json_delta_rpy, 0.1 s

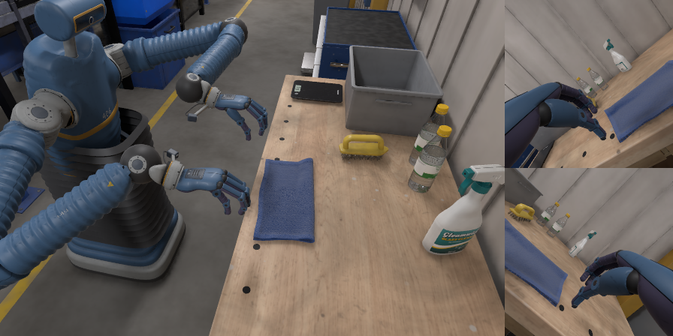R 754 -449 996, 53 4 -85, 84 6 53, 32, tips 14 18 144, 23 65 142, 6 65 142, -10 66 137. L 739 -141 997, 53 -3 -85, -85 -6 -53, 32, tips 14 -18 144, 23 -65 142, 6 -65 142, -11 -66 137. Camera 902 -957 1580, -15 74 -66, 98 20 0

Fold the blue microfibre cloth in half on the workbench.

{"right": {"position": {"x": -2.8, "y": -1.4, "z": 5.1}}, "left": {"position": {"x": -2.4, "y": 1.2, "z": 4.9}}}
